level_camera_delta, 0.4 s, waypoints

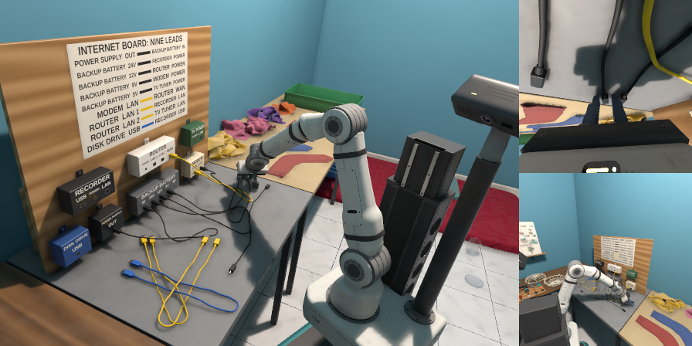R 15 681 1244, -16 76 63, -97 0 -23, 21. Base. Camera 1457, 5 47 88, 100 -10 0

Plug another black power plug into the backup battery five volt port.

R500500500500500500479 B500500500
